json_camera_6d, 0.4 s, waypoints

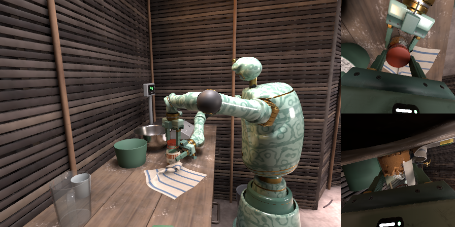R 10 228 1041, -73 35 -58, 65 11 -75, 71. L 12 146 1029, 2 98 18, 74 11 -67, 60. Camera 463, -4 -98 -18
{"right": {"position": [0.010, 0.228, 1.041], "rotation": [0.202, 0.931, 0.304, 0.648, 0.105, -0.755], "gripper": 0.071}, "left": {"position": [0.012, 0.146, 1.029], "rotation": [0.676, -0.145, 0.723, 0.737, 0.111, -0.667], "gripper": 0.060}}

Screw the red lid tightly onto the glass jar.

{"right": {"position": [0.011, 0.227, 1.041], "rotation": [0.194, 0.933, 0.303, 0.648, 0.110, -0.753], "gripper": 0.061}, "left": {"position": [0.011, 0.153, 1.029], "rotation": [0.677, -0.151, 0.721, 0.736, 0.103, -0.669], "gripper": 0.050}}
